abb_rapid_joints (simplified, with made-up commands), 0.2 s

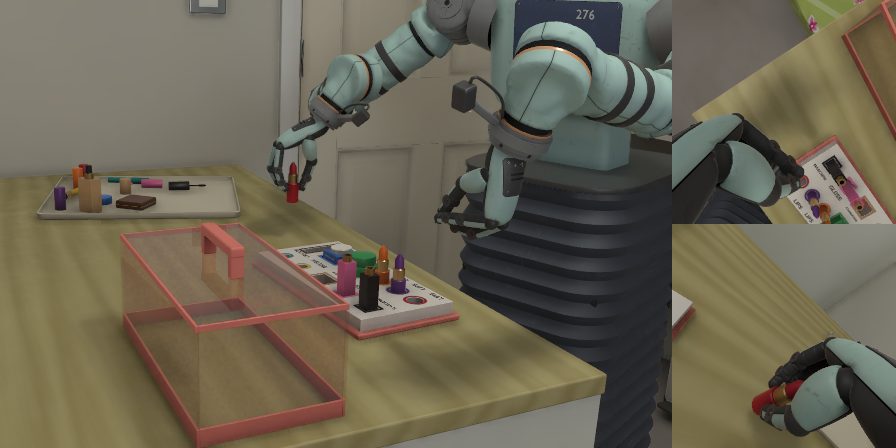R joints 25 49 -27 127 70 -139 134, 432 -291 895, 0 -1 -100, 77 -63 1, 14, tips 13 26 104, 20 52 105, 5 53 105. L joints 71 24 -12 41 101 -125 143, 633 146 965, -9 -87 -48, -4 -48 88, 0, tips 10 -34 103, 19 -39 104, 3 -42 105. Torso joints 262. Base. Camera 1363 624 1195, -72 -64 -27, -67 74 4
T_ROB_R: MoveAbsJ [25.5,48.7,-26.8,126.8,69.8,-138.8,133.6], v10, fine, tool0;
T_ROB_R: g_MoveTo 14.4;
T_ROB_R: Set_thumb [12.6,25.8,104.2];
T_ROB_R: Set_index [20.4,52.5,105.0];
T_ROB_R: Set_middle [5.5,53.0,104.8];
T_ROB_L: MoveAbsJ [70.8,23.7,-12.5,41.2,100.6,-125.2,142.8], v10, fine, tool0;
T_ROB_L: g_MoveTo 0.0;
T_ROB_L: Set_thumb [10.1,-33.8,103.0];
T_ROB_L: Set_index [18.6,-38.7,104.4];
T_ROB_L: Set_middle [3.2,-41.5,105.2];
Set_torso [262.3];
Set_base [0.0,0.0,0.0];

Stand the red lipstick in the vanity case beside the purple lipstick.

T_ROB_R: MoveAbsJ [31.5,44.0,-31.6,124.6,67.5,-136.7,127.9], v300, fine, tool0;
T_ROB_R: g_MoveTo 0.1;
T_ROB_R: Set_thumb [13.7,31.2,103.0];
T_ROB_R: Set_index [19.8,49.3,104.1];
T_ROB_R: Set_middle [5.4,50.9,103.4];
T_ROB_L: MoveAbsJ [70.7,23.8,-12.5,41.2,100.6,-125.2,142.8], v10, fine, tool0;
T_ROB_L: Set_thumb [11.2,-36.9,102.8];
T_ROB_L: Set_index [18.7,-40.4,104.1];
T_ROB_L: Set_middle [3.4,-40.8,104.4];
Set_base [0.0,0.1,0.0];
